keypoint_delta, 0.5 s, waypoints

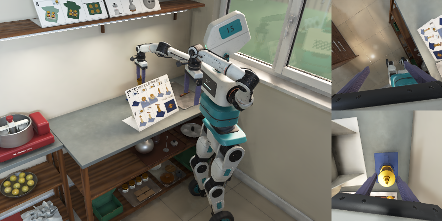R -150 1039 2137, 0 100 0, -54 0 84, 70. L 175 770 1403, 0 100 0, -33 0 95, 128. Base. Camera 1222, 3 52 85, 100 -5 0

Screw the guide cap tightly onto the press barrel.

R500500500542500588460500412 L500500500 B500500500
